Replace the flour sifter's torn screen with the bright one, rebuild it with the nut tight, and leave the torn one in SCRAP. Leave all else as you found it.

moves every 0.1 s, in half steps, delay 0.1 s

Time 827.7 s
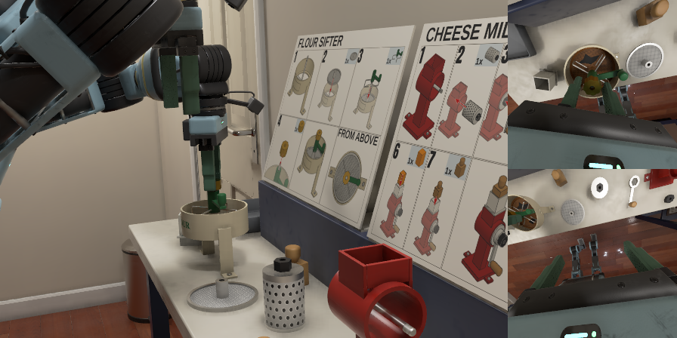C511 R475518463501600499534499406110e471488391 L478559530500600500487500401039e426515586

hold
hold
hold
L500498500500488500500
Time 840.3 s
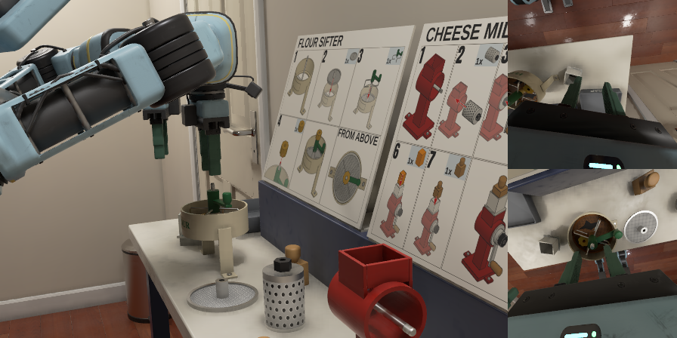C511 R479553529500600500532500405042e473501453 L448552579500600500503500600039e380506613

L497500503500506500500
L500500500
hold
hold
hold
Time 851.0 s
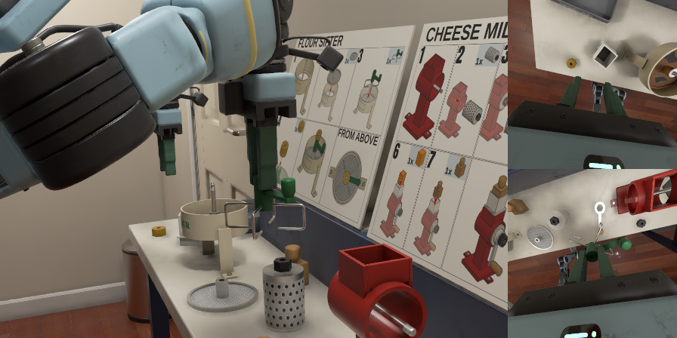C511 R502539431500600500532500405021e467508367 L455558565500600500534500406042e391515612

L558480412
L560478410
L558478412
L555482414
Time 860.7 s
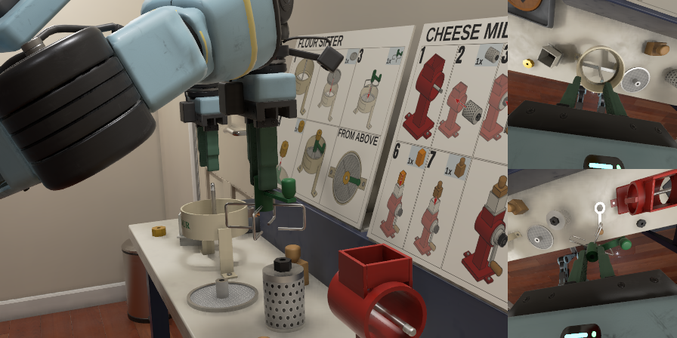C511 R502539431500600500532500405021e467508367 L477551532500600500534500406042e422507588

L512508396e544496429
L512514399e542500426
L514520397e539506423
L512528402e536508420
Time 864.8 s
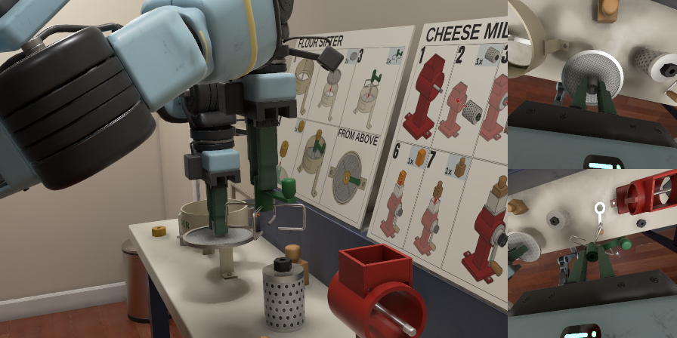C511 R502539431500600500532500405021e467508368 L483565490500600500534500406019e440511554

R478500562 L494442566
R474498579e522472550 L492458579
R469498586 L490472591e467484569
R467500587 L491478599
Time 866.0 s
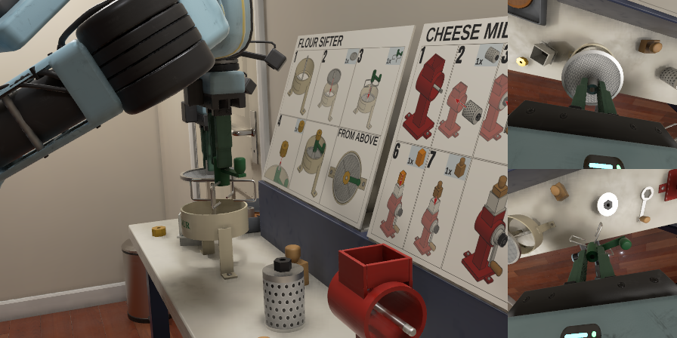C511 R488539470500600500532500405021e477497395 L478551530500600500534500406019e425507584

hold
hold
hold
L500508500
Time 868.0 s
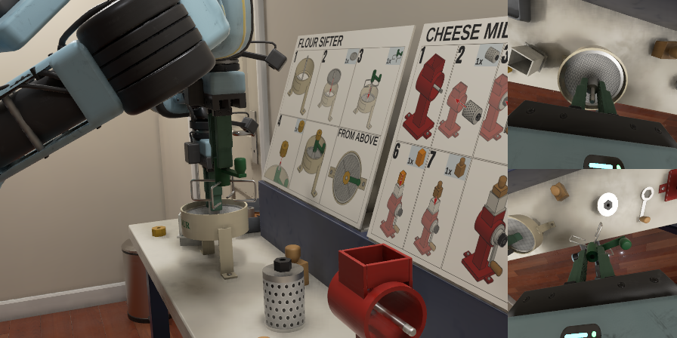C511 R488539470500600500532500405021e477498395 L478571530500600500534500406019e426515586

L500522500500500500523
L498510501
hold
L500500500
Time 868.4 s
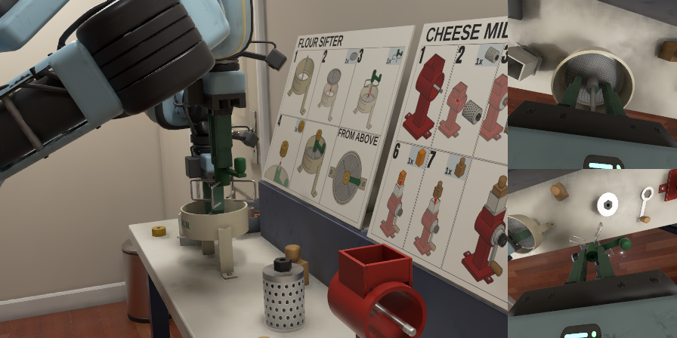C511 R488539470500600500532500405021e477497395 L478575530500600500534500406042e427519587

L502494499
L502464499500488500500
L500432500500476500506
L500410500500472500500e491448492
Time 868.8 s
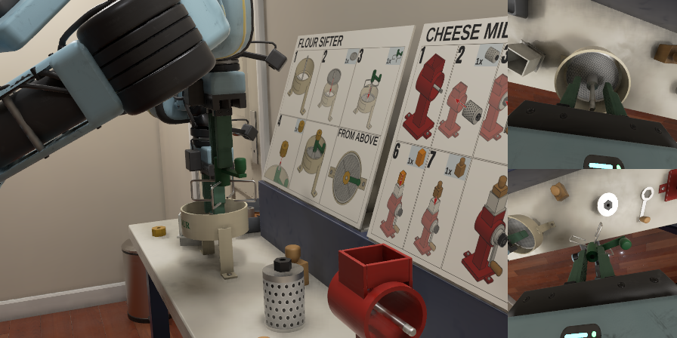C511 R488539470500600500532500405021e477498395 L479570530500600500540500408042e426517586

L498404501500472500500e491442487
L494424508500472500500
R498500504 L489458518500472500500
R497500527 L476482537500472500500
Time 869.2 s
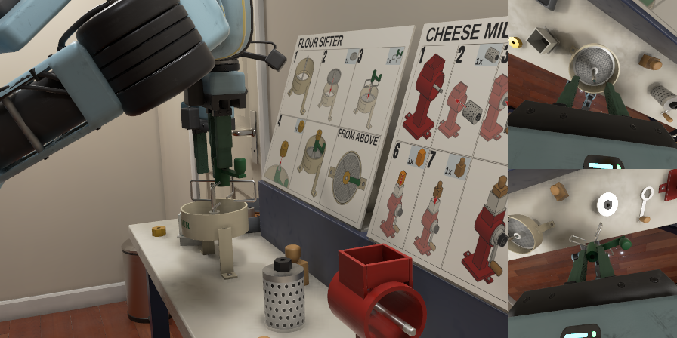C511 R488539470500600500532500405021e477498395 L477552531500600500559500419048e424506585

R494500551 L464498556500472500500
R491500577 L454510572500472500500
R487500594e508486588 L449518579500472500500
R486502600e502484597 L448520583500472500500
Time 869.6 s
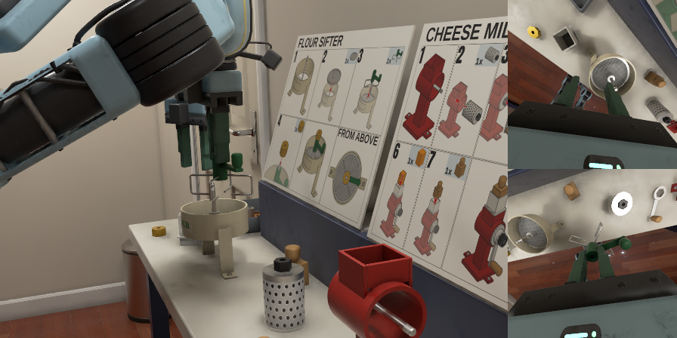C511 R486539483500600500532500405021e479497405 L469553544500600500575500434048e415506595

R486502600e497488596 L446520582500474500500
R486502600e492494597 L446520582501474502500
R486502600e488498598 L446518582501472502500
R488502598e482502598 L448522577500472500500
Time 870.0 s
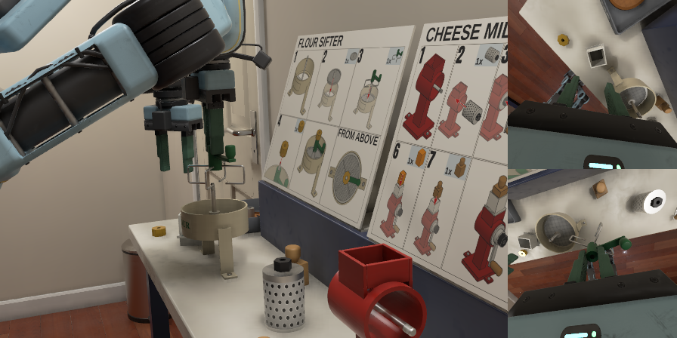C511 R483539505500600500532500405021e478494427 L457557562500600500587500451048e399510608

R487502597e477506598 L451530572500472500500
R488510583e476510582 L459544563501472502500
R490518565 L467558550501472502500
R496528541 L476574537500472500500
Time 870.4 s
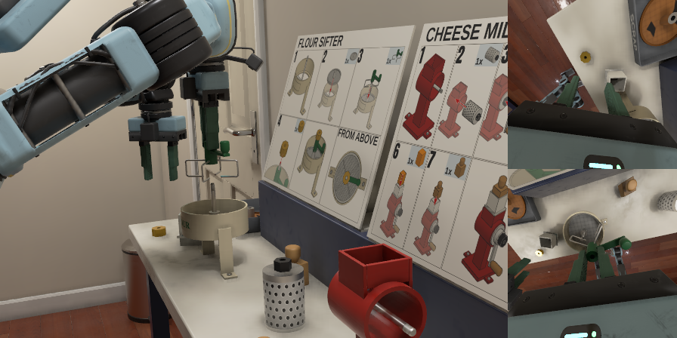C511 R480541525500600500532500405021e473495447 L447565577500600500596500471048e382516615

R499534523 L483584526500472500500e474530510
R499528508 L491576514500472500500e488524505
R501518502 L495562507500472500500e497518503
R502508499 L497542503502472499500
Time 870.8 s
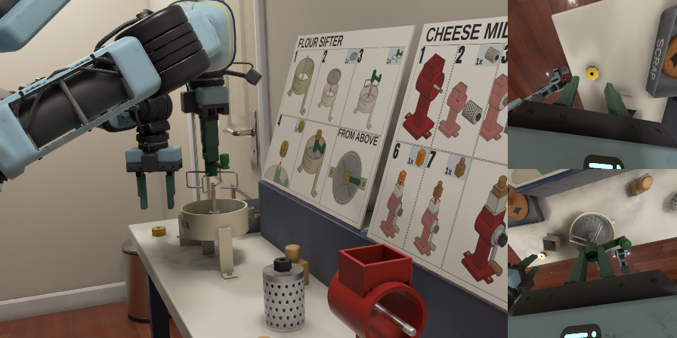C511 R479547529500600500533500405021e472499453 L444582582500600500600500493048e376523618

L500524500502474499500
L502510499500484500500
hold
L500500500
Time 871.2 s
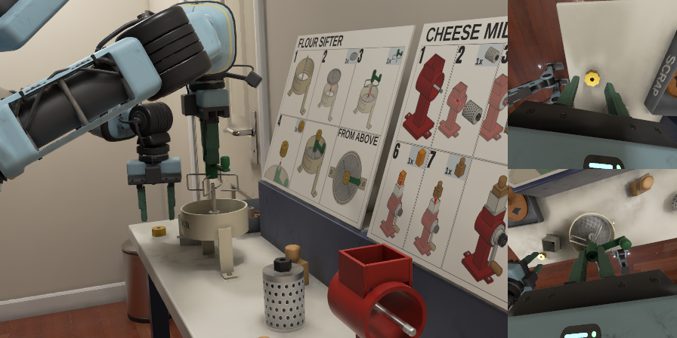C511 R479548529500600500532500405021e472499453 L444587582500600500600500508048e376525618

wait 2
R500506500
R498514501 L500502500
R498520501 L498516501
R500524500 L498532501
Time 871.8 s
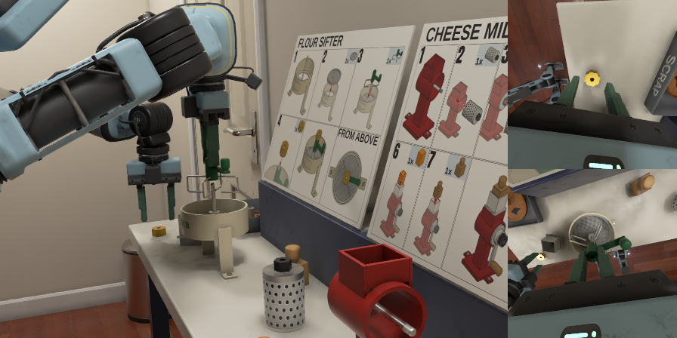C511 R479549529500600500532500405021e473500453 L444587582500600500600500508048e376525618

R500524500 L498536501
R500522500 L500530500
R500514500 L499518498
hold
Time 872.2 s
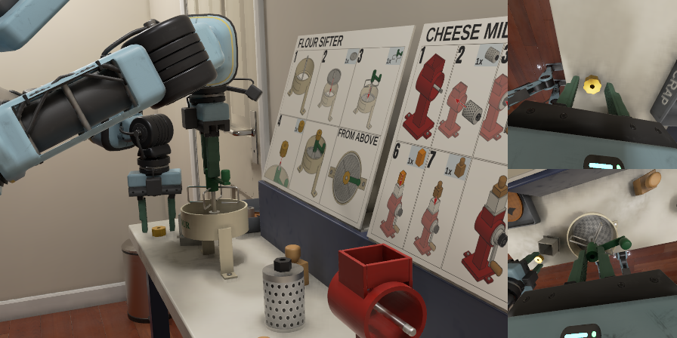C511 R479554529500600500533500405021e474502453 L444594582500600500600500508048e376528618

hold
L501500502500500500460
L501500502500500500460
L501500502500500500461
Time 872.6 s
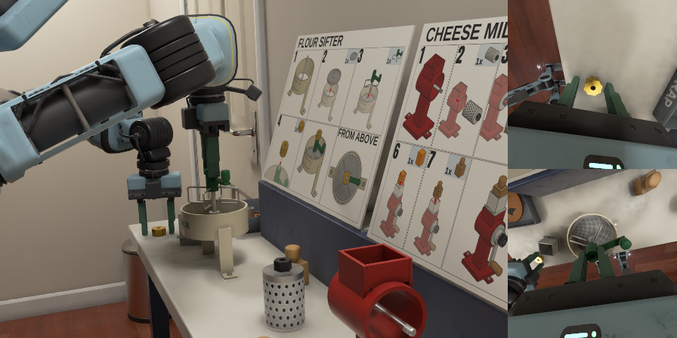C511 R479554529500600501532500405021e474502453 L443595582500600500600500508039e376528618

hold
hold
hold
R503504500
R503500500
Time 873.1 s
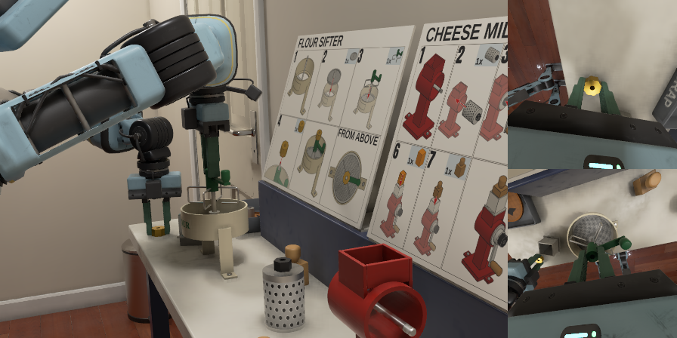C511 R479554529500600501532500405021e474502453 L443595582500600500600500508027e376528618

R504502502
hold
hold
R503502500
R500504500
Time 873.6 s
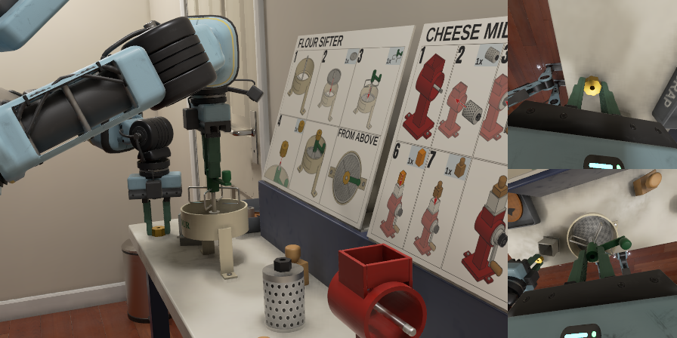C511 R480554529500600500532500405021e474502453 L444595582500600500600500508027e376528618

R500504500
R499504498
hold
R500500500
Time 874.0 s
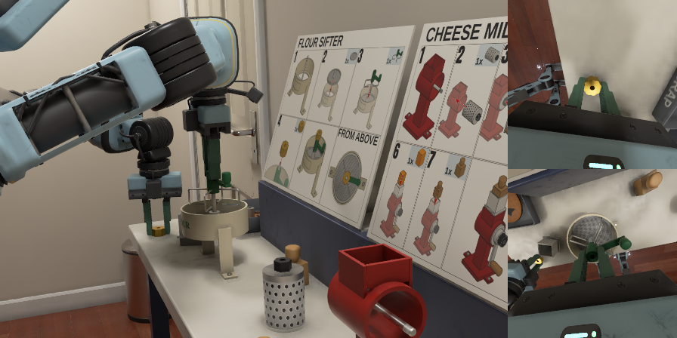C511 R480555529500600500532500405021e474502453 L443595582500600500600500508027e376528618

hold
R500502500
R500514500
R500526500
R500532500
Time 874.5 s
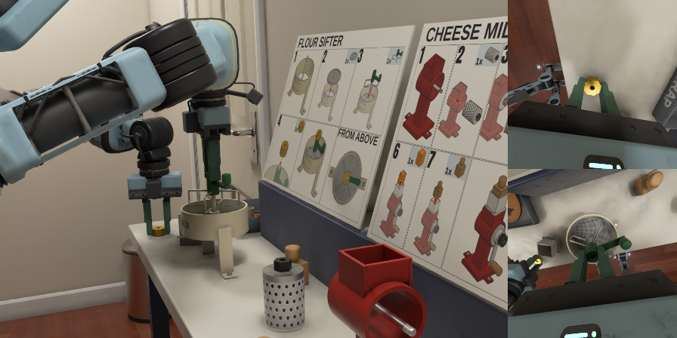C511 R480556529500600500532500405021e474503453 L444595582500600500600500508027e376528618

R500530500
R500524500
R500518500500500500522
hold
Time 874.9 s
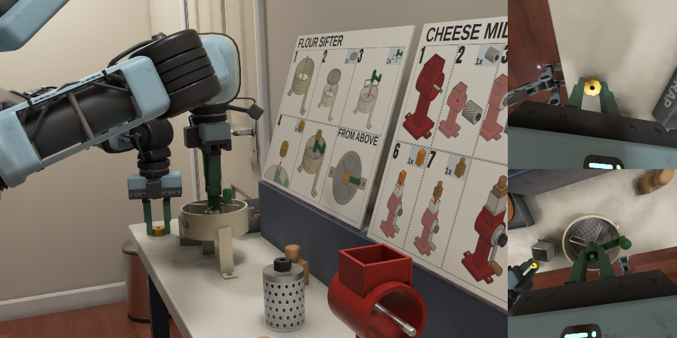C511 R479563529500600500532500405021e476506453 L444595582500600500600500508027e376528618

hold
R500500500
R500494500 L500494500500498500500
R500466500 L500472500500484500500
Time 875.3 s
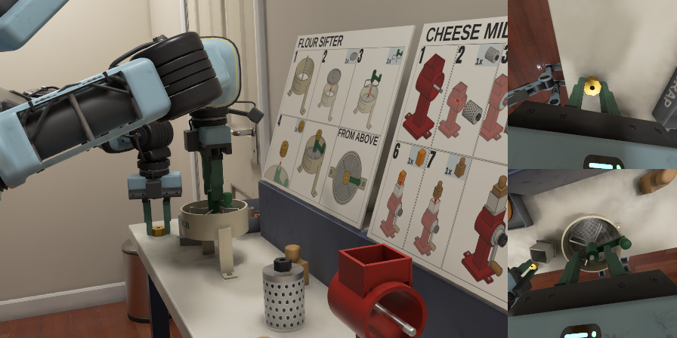C511 R480564529500600500533500405043e476507453 L444595582500600500600500508027e376528618

R499436498 L502444499500470500500
R501438492e495482497 L502416496500462500500e497468497
R503460479e497474481 L503400495500462500500e502460496
R506478455 L510398484501464502500e515462492
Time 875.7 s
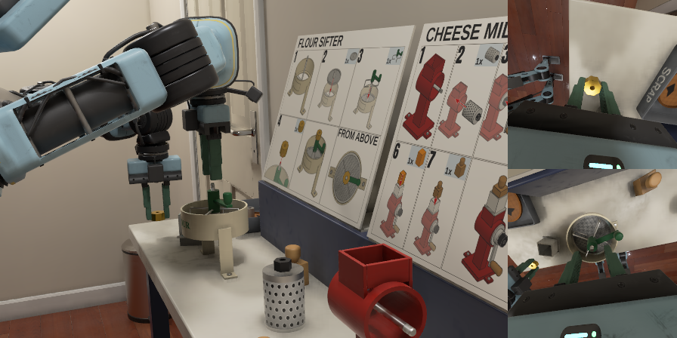C511 R479554529500600500533500405043e474503452 L444583582501600500596500528027e376524618

R509486434 L520404472500462500500e531456486
R513498414 L530422455500462500500
R513500406 L539438442500464500500
R513504403 L549458428500464500500
